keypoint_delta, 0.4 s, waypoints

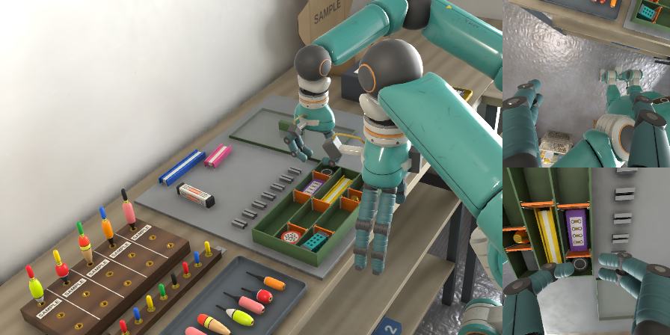R 69 775 1140, -1 100 0, -81 -1 59, 31, tips 0 -25 129, 12 24 131, -12 24 131. L 130 568 666, 0 100 0, 43 0 90, 126, tips 0 75 145, 12 -74 147, -12 -74 147. Base. Camera 1626, -5 56 83, 100 9 0

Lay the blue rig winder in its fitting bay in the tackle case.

R500500500503500497496500502t500500500i500500499m500500499 L500500500 B517498529
